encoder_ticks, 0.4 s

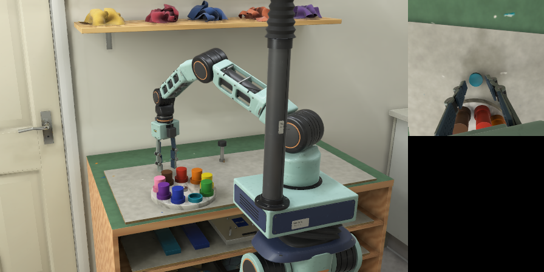R joints -28 61 -16 63 16 58 -8, 628 219 916, -1 -1 -100, 34 -94 0, 54. Torso joints 439. Base. Camera -1021 667 1607, 89 -33 -32, -35 -94 0
1725,2746,1866,2769,2234,2706,1954,54,439,0,0,2048

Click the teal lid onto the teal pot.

1727,2768,1871,2769,2236,2685,1953,26,439,0,0,2048
